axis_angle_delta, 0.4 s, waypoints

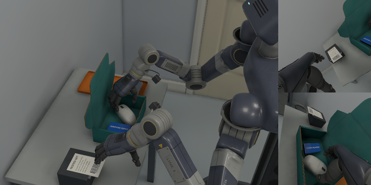R 515 -49 77, 3 -4 -100, 68 73 -1, 67, tips 15 5 125, 21 87 125, 4 88 125, -12 88 121, -27 87 110. L 419 326 210, 0 0 -100, -100 0 0, 96, tips 15 12 123, 21 -106 124, 4 -106 125, -13 -107 122, -28 -104 102. Base. Camera 184 1006 1121, 19 -72 -66, -96 -26 1

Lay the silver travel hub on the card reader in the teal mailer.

right position: -0.6 -2.3 2.9; rotation: 0.00 0.02 -1.00 23.3; gripper: 6.7; thumb: 0.0 -0.1 0.0; index: 0.0 0.1 0.0; middle: 0.0 0.0 0.0; ring: 0.0 0.0 0.0; little: 0.0 0.3 -0.1
left position: 0.0 0.0 0.0; rotation: 0.92 -0.38 0.04 0.1
